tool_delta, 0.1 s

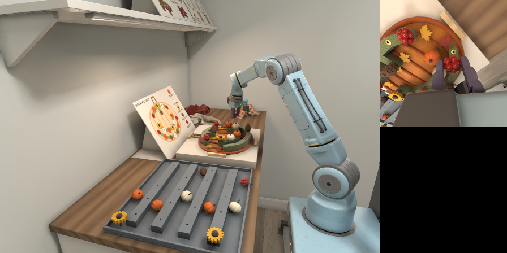R 213 379 1202, -9 98 18, 80 -4 60, 30. Base. Camera 1363, -1 34 94, 100 4 0

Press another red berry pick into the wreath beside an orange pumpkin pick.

R499508519499500503470 B500500500
